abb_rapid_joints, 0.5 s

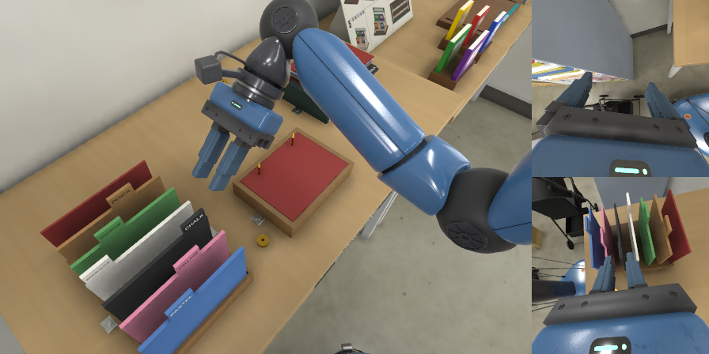R joints 17 14 100 49 -108 107, 533 -186 222, 19 69 -69, 97 -26 0, 24. L joints 17 -20 143 0 -83 128, 406 316 240, 61 19 -77, -40 -76 -51, 94. Torso joints 807. Base. Camera 342 40 611, 25 -54 -81, -90 -44 2
T_ROB_R: MoveAbsJ [17.0,14.2,100.5,49.2,-108.2,107.0], vmax, fine, tool0;
T_ROB_R: g_MoveTo 23.5;
T_ROB_L: MoveAbsJ [17.0,-20.1,143.4,-0.3,-83.1,127.6], vmax, fine, tool0;
T_ROB_L: g_MoveTo 94.0;
Set_torso [807.4];
Set_base [0.0,0.0,0.0];

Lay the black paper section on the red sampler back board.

T_ROB_R: MoveAbsJ [10.8,12.6,94.1,46.4,-98.3,105.4], vmax, fine, tool0;
T_ROB_L: MoveAbsJ [16.9,-20.0,143.3,-0.3,-83.2,127.6], vmax, fine, tool0;
